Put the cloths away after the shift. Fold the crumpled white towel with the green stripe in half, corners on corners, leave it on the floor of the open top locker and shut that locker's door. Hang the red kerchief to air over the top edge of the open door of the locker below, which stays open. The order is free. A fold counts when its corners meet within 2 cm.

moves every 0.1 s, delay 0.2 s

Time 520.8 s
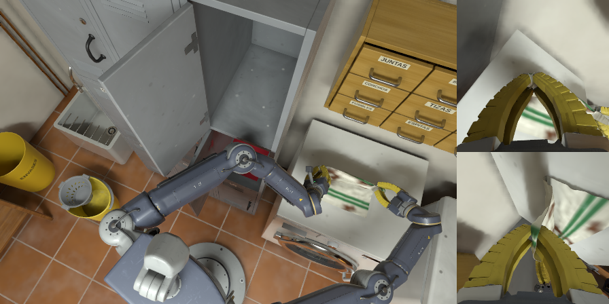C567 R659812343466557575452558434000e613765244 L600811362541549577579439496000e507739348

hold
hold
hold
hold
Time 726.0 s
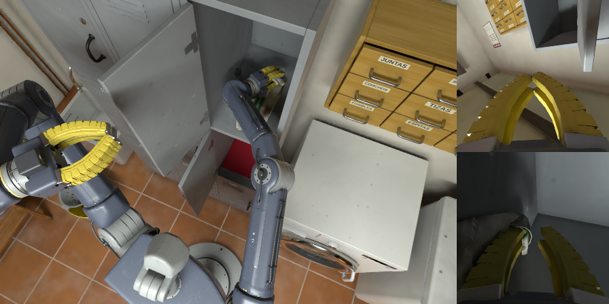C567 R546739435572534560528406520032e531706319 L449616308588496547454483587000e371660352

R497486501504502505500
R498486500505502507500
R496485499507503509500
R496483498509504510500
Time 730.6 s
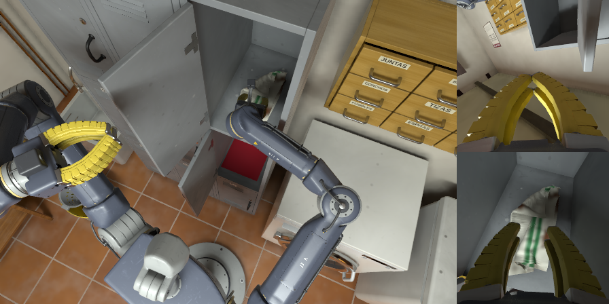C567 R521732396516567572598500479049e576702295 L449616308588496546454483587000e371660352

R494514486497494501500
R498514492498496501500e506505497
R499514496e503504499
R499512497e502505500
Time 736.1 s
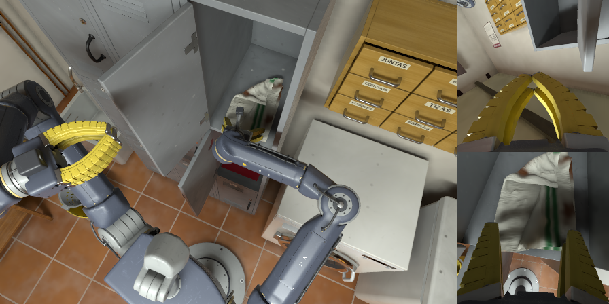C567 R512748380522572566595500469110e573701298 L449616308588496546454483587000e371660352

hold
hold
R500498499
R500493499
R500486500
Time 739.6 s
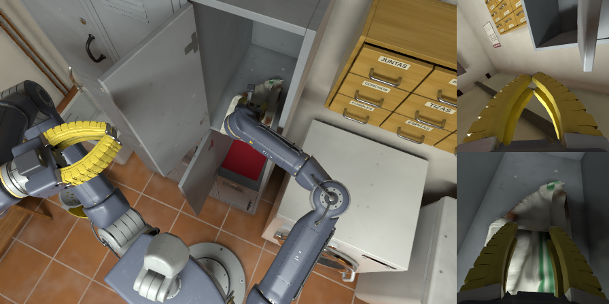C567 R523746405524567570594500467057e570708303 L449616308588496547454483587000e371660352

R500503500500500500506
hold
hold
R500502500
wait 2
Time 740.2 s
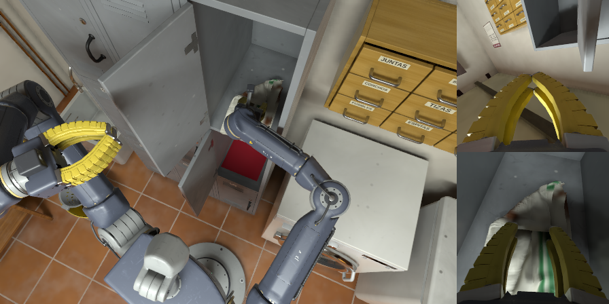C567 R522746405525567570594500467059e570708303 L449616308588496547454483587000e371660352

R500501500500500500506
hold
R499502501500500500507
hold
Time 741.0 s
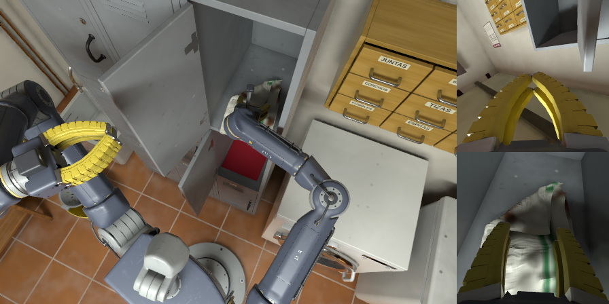C567 R522747405525567570594500467085e570708303 L449616308588496547454483587000e371660352

hold
R500502500
hold
hold
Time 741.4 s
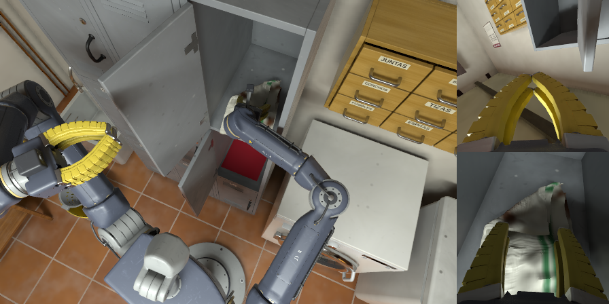C567 R522747405524567570594500467086e569708303 L449616308588496547454483587000e371660352

hold
R500498500
R500493500
R500486500
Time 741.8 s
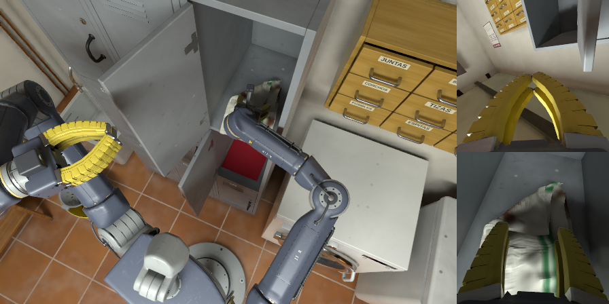C567 R522746405524567570594500467086e569708303 L449616308588496547454483587000e371660352

R500482500
R500483500
R500488500
R500494500
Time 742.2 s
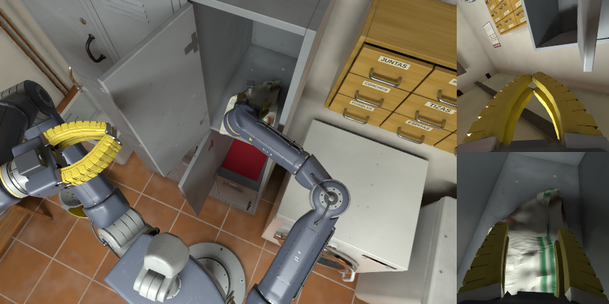C567 R522740405525567570594500467086e569704302 L449616308588496547454483587000e371660352

hold
hold
hold
R502501501501503500483
R505502503503506499466
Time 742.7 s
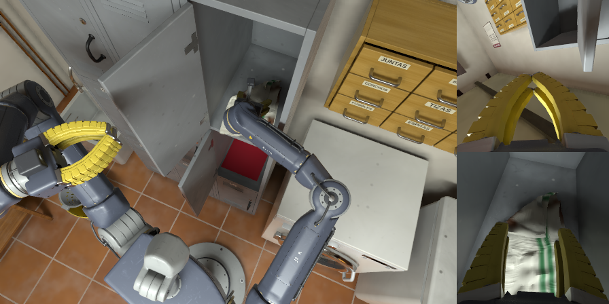C567 R522738405525567570594500467086e568703302 L449616308588496547454483587000e371660352

R507504504504510499500
R510506505504513498460e486491505
R511506506504514498460e480484505
R510506505504514498460e478483505
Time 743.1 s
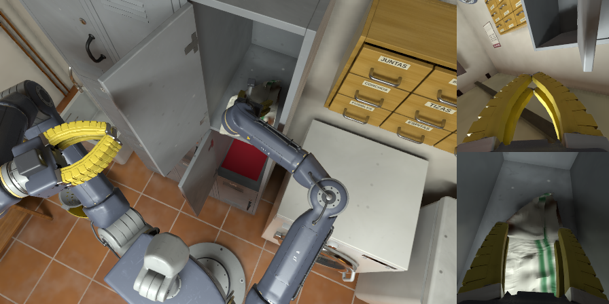C567 R524740406533564569590500457081e565702304 L449616308588496547454483587000e371660352

R509506504503512498500e481487505
R507506503503510499500e485492504
R505506501502506500500e491495503
R503507500501503501500e495497501
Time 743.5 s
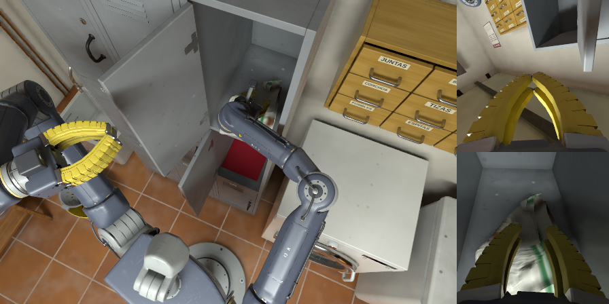C567 R529742408547559565581500441037e557696306 L449616308588496547454483587000e371660352

R502505500500502501500
R501504501
R500502500500501500500
R500501500
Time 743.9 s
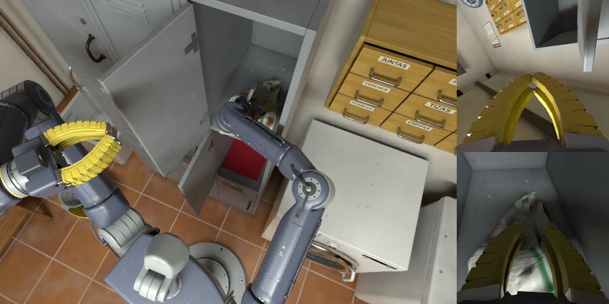C567 R530745408550559564578502437037e556696306 L449616308588496547454483587000e371660352

hold
hold
R500501500
R500501500500500500487
R500501500
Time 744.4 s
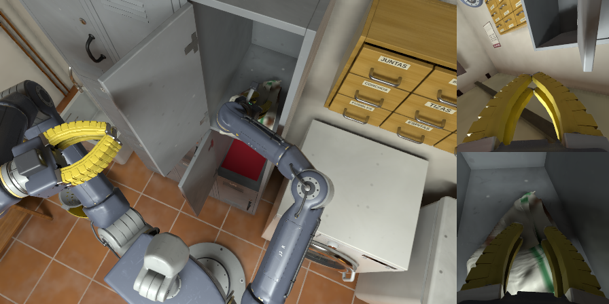C567 R530745408550559563577502437037e556696306 L449616308588496547454483587000e371660352

hold
hold
hold
hold
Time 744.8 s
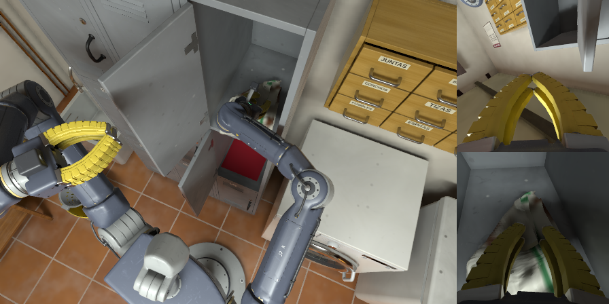C567 R530745408550559563577502437026e556696306 L449616308588496547454483587000e371660352

R500500500500500500490
R500500500500500500490
R500500500500500500490
hold
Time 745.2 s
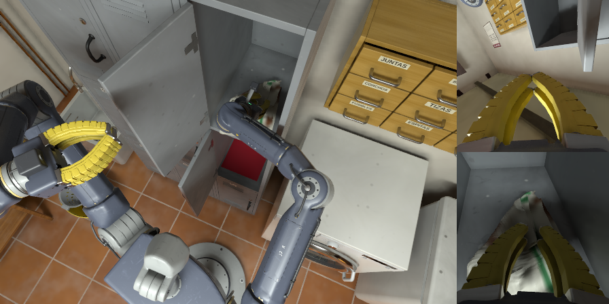C567 R530745408550559563577502437019e556696306 L449616308588496547454483587000e371660352

hold
hold
hold
hold
R500500500500500500494
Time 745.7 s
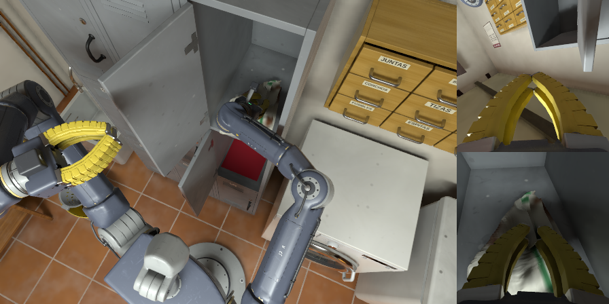C567 R530745408550559563577502437013e556696306 L449616308588496547454483587000e371660352

R500500500500500500494
hold
hold
hold
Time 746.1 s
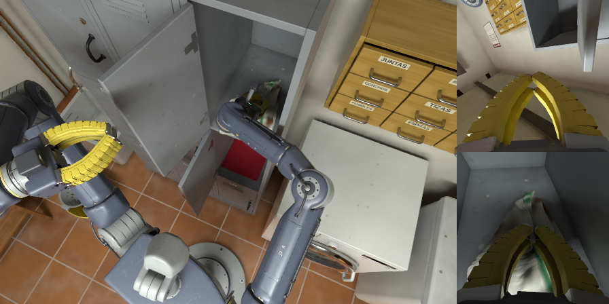C567 R530745408550559563577502437006e556696306 L449616308588496547454483587000e371660352

hold
R500500500500500500490
hold
hold
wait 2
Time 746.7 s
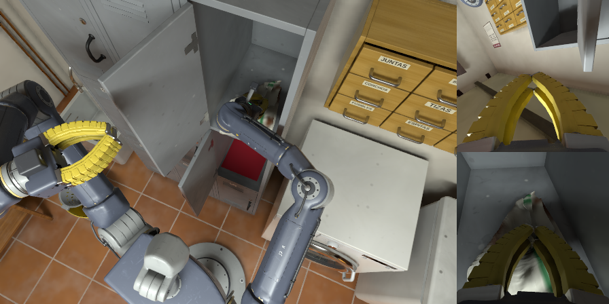C567 R530745408550559563577502437001e556696306 L449616308588496547454483587000e371660352

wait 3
R500497500500499500500
R499493501501498499500
R499488502501498499500
R498486503501498499500
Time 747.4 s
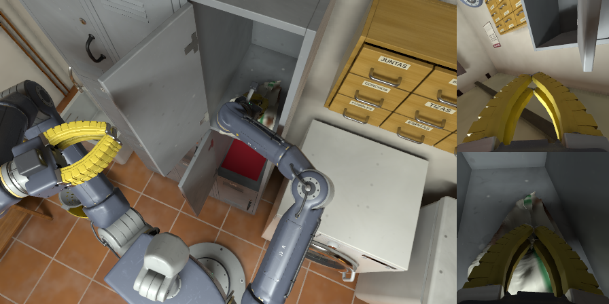C567 R530744408550558564578502438001e556695306 L449616308588496547454483587000e371660352

R498484503501497498500
R498485503500497498500
R499487502500497499500
R499491501500498499500
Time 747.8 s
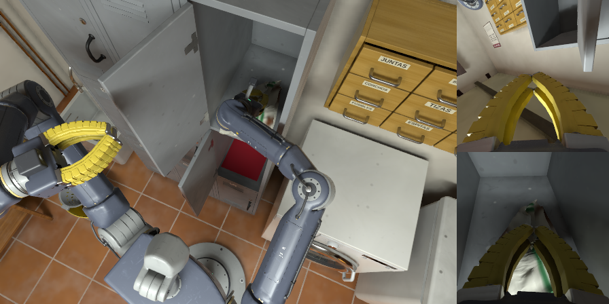C567 R529738410549557567581501441001e555693305 L449616308588496547454483587000e371660352

R500495500
hold
hold
hold
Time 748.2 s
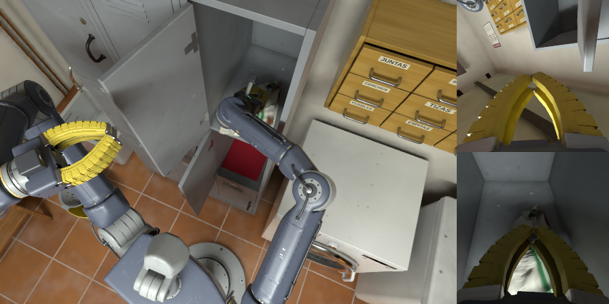C567 R529735410548556567582500442001e555691304 L449616308588496547454483587000e371660352

R499498503501499500510
R498496506502498499511
R496493511504496498500
R495490514505495497517
R494488516505494497500e495498502
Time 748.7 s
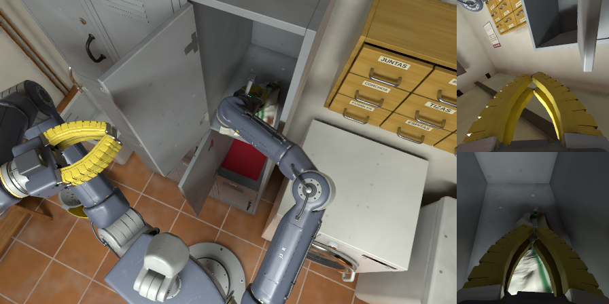C567 R528734412547554570583501445004e555692305 L449616308588496547454483587000e371660352

R493488517505494497504e492494501
R493489518506494497500e493497502
R493492518505494498500
R494497519505495498500
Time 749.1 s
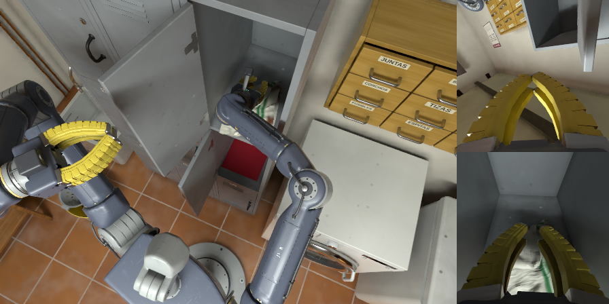C567 R525729420543546578588500452022e552691306 L449616308588496547454483587000e371660352

R495501520504496497500
R494504521504496497500
R495506520504496497500
R496506519503496497500
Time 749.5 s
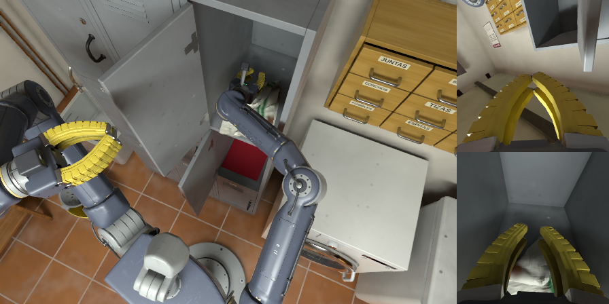C567 R523729428539540583590500457022e549696309 L449616308588496547454483587000e371660352

R495507518503496498500
R496509516502497498500
R497512512502498499500
R498514510501499499500
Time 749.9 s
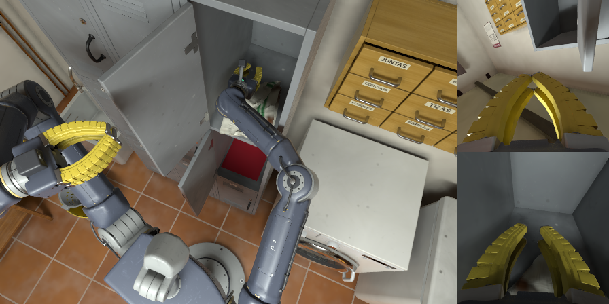C567 R521732436536536586592498462022e547702313 L449616308588496547454483587000e371660352

R499514508501499499500
R499514507
R499512506
R499510505
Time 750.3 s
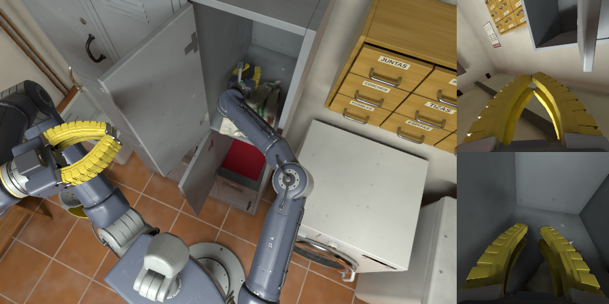C567 R521738440535534587593497463022e545707315 L449616308588496547454483587000e371660352

R499507504500499499500
R499503502
hold
hold
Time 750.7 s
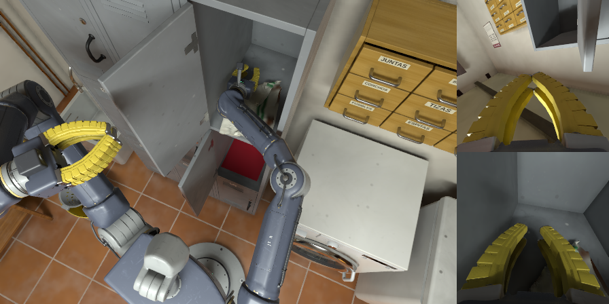C567 R520741441535534587593497464022e544710316 L449616308588496547454483587000e371660352

hold
R502498494499502501505
R503496487497504503511
R504493480495506504500
R505492476494508504514
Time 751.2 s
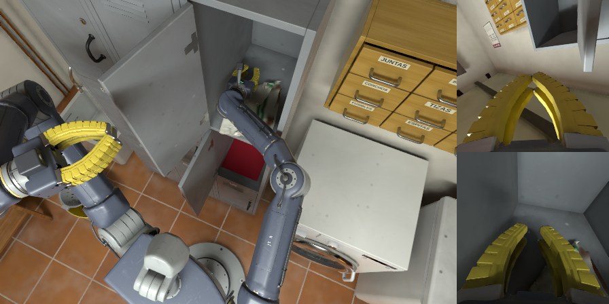C567 R521740440536535586593497462022e545708316 L449616308588496547454483587000e371660352

R506492473494509505500
R506494472493509505500
R506499472493508505500
R504504472493508504500
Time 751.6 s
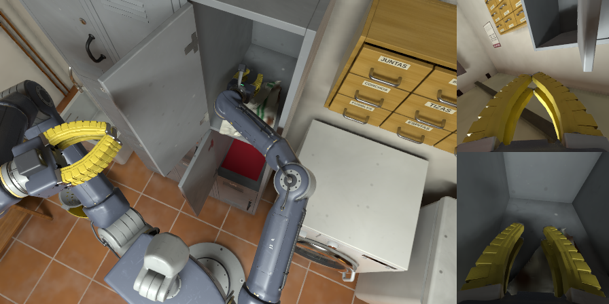C567 R523737429543544579588500453037e547699312 L449616308588496546454483587000e371660352

R504507472493507504500
R504509472493507504500
R503510477494506504500
R502511483496505503500
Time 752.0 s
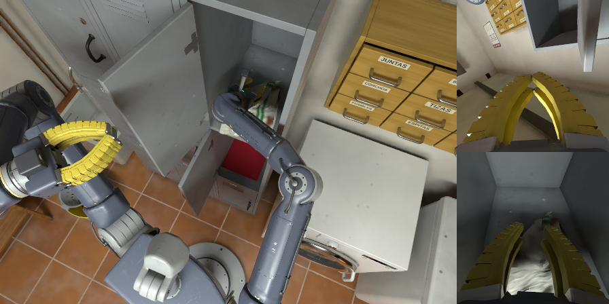C567 R524738417547554570583501444038e549694308 L449616308588496546454483587000e371660352

R502510490498504502500
R501510495499503501500
R500509499
R500507500500501500500
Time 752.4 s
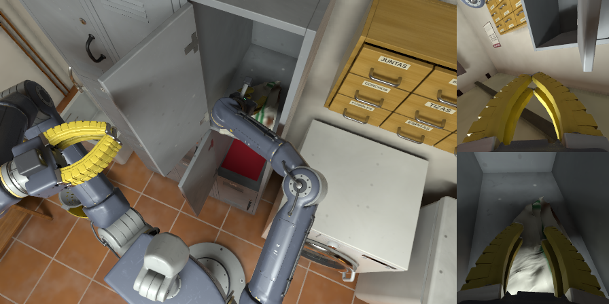C567 R525743411549559564579501438038e550694308 L449616308588496547454483587000e371660352

R500504500
hold
hold
hold
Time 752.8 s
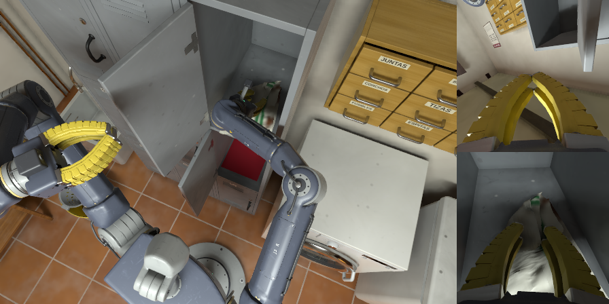C567 R525745411550559564578501437038e550695308 L449616308588496547454483587000e371660352

R500500500500500501490
R500501500500500501490
R502501499500500500490
R503500498
R503500497500500500490
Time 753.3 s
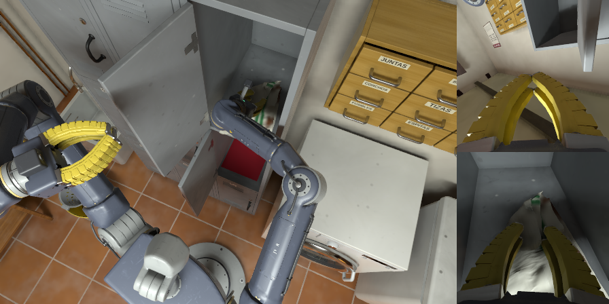C567 R525745411550559564578502437036e551695308 L449616308588496547454483587000e371660352

R503500497500500500490
R503500498500500500490
R503500498500500500490
R502500499500500500490
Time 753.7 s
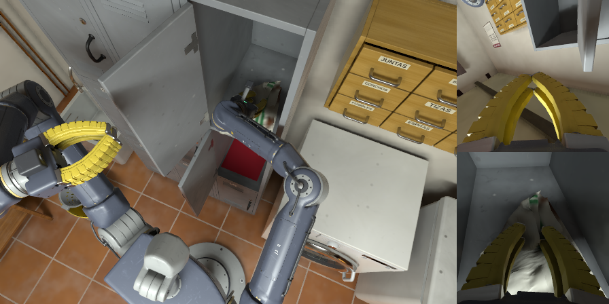C567 R526745410550559564578502437027e552694307 L449616308588496547454483587000e371660352

R501500499500500500490
R500500500500500500490
R500500500500500500490
hold
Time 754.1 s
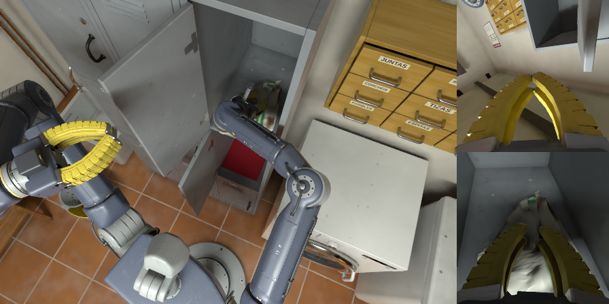C567 R527745409550559564578502437021e553694307 L449616308588496547454483587000e371660352

R500500500500500500493
R500500500500500500493
hold
hold
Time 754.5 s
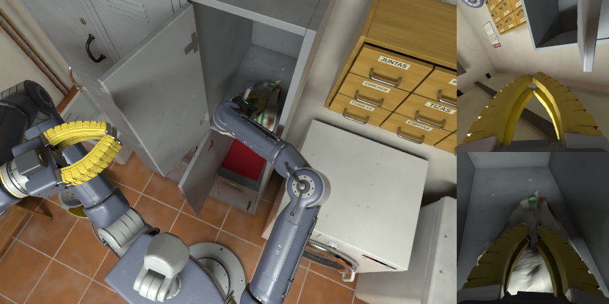C567 R527745409550559564578502437006e553694307 L449616308588496547454483587000e371660352

R500497501500499499500
R500493502501498499500
R499487504501497499500
R499484505501496498500
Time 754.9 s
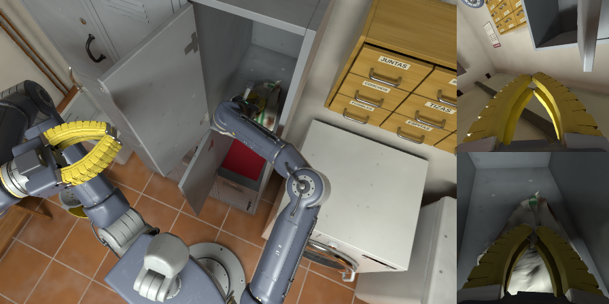C567 R527744410549558565579501438006e553694307 L449616308588496547454483587000e371660352

R500483505502496498500
R500484504502496498500
R500486504501496499500
R499490503501497499500
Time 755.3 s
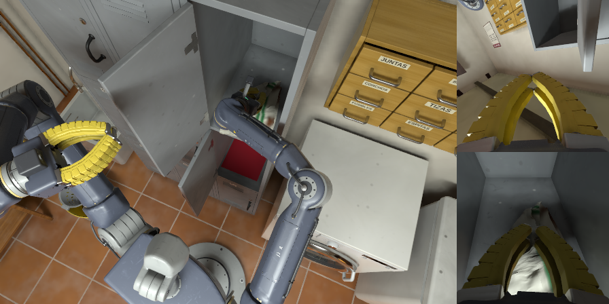C567 R527737411547556568582500443006e553691305 L449616308588496547454483587000e371660352

R500495502
hold
R500500500
hold
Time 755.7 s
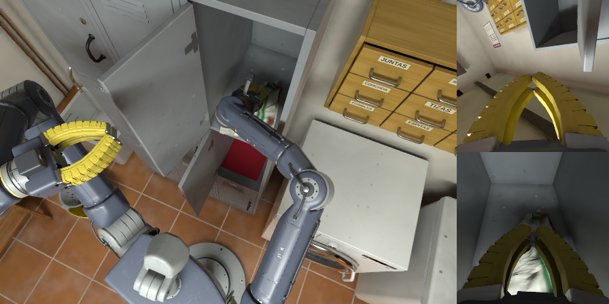C567 R527735412546555570584500445006e554691305 L449616308588496547454483587000e371660352

hold
R499498503501499500500
R498495506502498499500
R497492510503497498500
R496489514505496497500
R496488517506495497500
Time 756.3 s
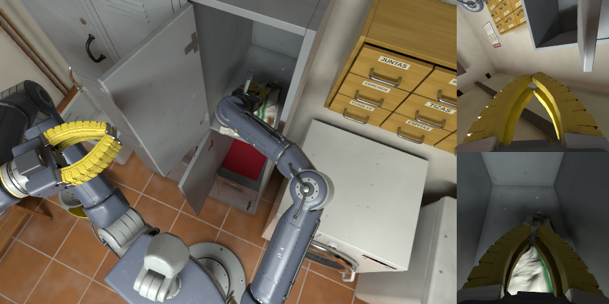C567 R526733414545553572585500447006e553691305 L449616308588496547454483587000e371660352

R496488518506494497500
R496492519505495497500
R496496519505496497500
R496502520505497498500
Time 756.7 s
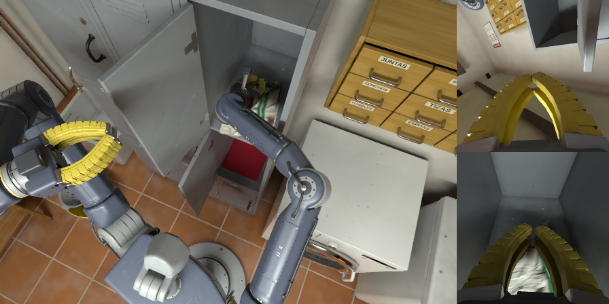C567 R525728421542545579588500453006e552693307 L449616308588496547454483587000e371660352

R496505520505497498500e491511509
R496507520505498498500e488507508
R495507519504498498500e486504507
R496509516503498498500e489507507
